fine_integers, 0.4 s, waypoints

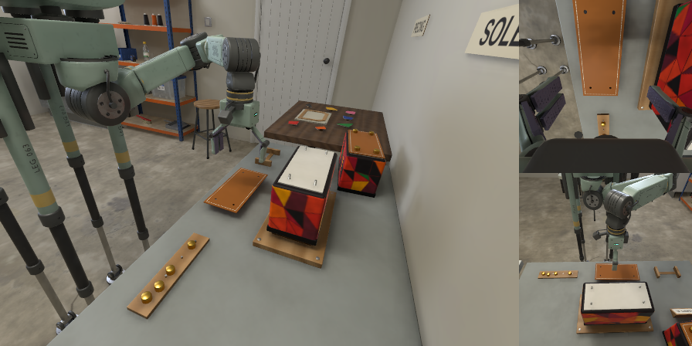R 591 64 922, 1 0 -100, 100 -9 0, 119. Base. Camera 804 -490 1209, -23 84 -49, 95 30 6
59130,6382,92171,23200,21145,71,11922,0,0,0

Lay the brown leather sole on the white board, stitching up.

57821,7128,84954,23345,21091,-8,11923,4,5,1
